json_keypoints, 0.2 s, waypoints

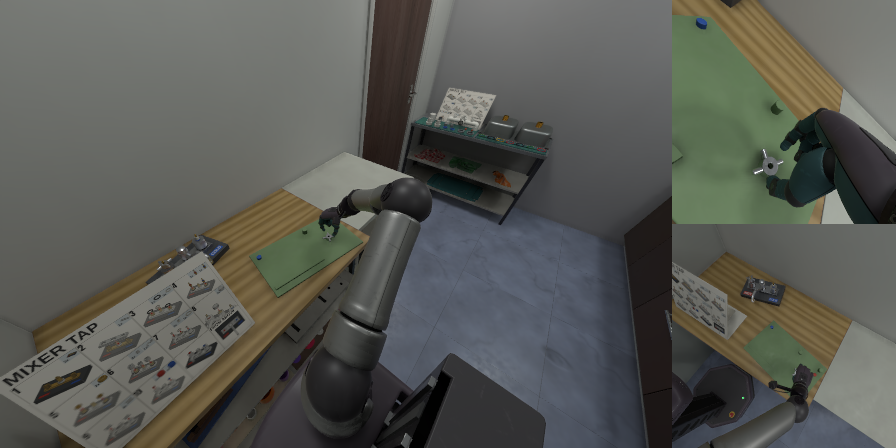R 463 -433 59, 3 1 -100, 99 13 3, 22, tips 15 21 124, 15 73 125, 7 43 74, -10 40 66, -21 39 59. Base. Camera -6 87 756, 46 -56 -68, -77 -64 0
{"arm": {"points": [459.6, -434.1, 179.1, 442.1, -435.9, 58.6, 483.5, -430.5, 59.8], "thumb": [15.2, 21.3, 124.2], "index": [15.2, 72.9, 125.4], "middle": [6.5, 43.2, 74.0], "ring": [-10.0, 40.1, 65.8], "little": [-21.1, 38.8, 59.4]}, "base": [0.0, 0.0, 0.000]}

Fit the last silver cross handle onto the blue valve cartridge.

{"arm": {"points": [460.0, -433.3, 177.2, 442.9, -435.5, 56.6, 484.0, -429.9, 57.8], "thumb": [15.6, 21.0, 124.2], "index": [15.2, 72.6, 124.9], "middle": [6.5, 43.6, 73.6], "ring": [-10.0, 40.0, 65.9], "little": [-20.7, 38.9, 59.4]}, "base": [0.0, 0.1, 0.000]}
